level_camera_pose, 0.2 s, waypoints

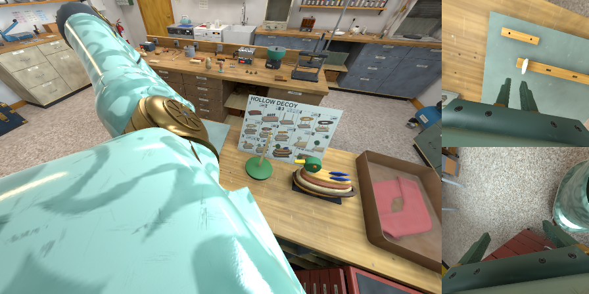R 105 748 -403, -25 89 -37, -25 31 92, 110. L -131 522 452, 1 100 0, -96 1 27, 20. Base. Head 69 48. Camera 1482, 0 75 66, 100 0 0
R526687149475589463475531592110 L467631363501600500404501527020 B500500500 E500500

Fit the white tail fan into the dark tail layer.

L462635360501600499405501530020
